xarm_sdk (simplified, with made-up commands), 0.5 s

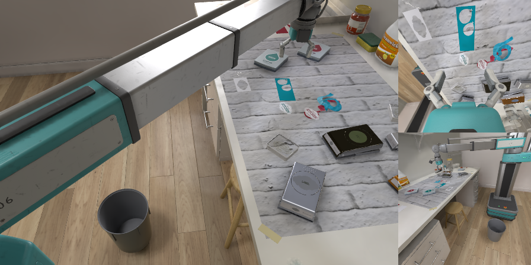R 655 -741 964, 0 0 -100, -18 -98 0, 70. Camera -92 -349 1447, 69 -8 -72, -13 -99 -2
arm.set_servo_cartesian([654.8, -740.5, 963.7, -179.8, -0.1, -10.5])
arm.set_gripper_position(848)

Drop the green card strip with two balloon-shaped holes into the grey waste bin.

arm.set_servo_cartesian([655.0, -740.7, 904.8, -179.8, -0.1, -10.5])
